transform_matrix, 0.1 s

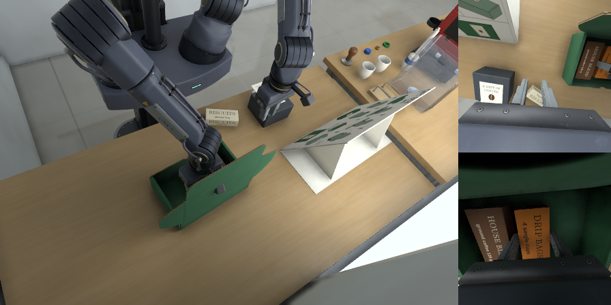R 482 -88 39, 0 0 -100, 9 -100 0, 59. L 428 160 182, 0 0 -100, 10 -99 0, 26. Base. Camera 766 -285 817, -37 37 -85, 51 85 15
right matrix: 0.996 0.093 -0.002 0.482 0.093 -0.996 -0.003 -0.088 -0.002 0.003 -1.000 0.039; gripper: 0.059
left matrix: 0.995 0.104 0.000 0.428 0.104 -0.995 -0.005 0.160 0.000 0.005 -1.000 0.182; gripper: 0.026
base: 0.000 0.000 0.000

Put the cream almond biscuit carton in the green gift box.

right matrix: 0.996 0.094 -0.003 0.483 0.094 -0.996 -0.003 -0.088 -0.004 0.003 -1.000 0.050
left matrix: 0.990 0.138 0.000 0.424 0.138 -0.990 -0.005 0.158 -0.001 0.005 -1.000 0.179
